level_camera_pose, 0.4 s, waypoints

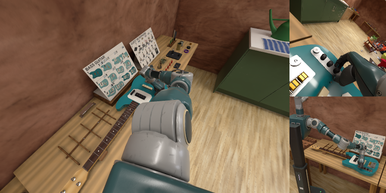R 115 697 588, 2 100 3, 96 -1 -28, 23, tips 14 28 124, 23 66 125, 6 66 125, -10 41 58, -22 41 52. Base. Head -74 53. Camera 770, 0 80 60, 100 0 0
R529674397502600503596499472023t500500500i500500500m500500500r500500500l500500500 B500500500 E500500

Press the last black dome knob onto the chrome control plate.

R529672397500600501596500472023t501501500m500500501r500499507l501499507
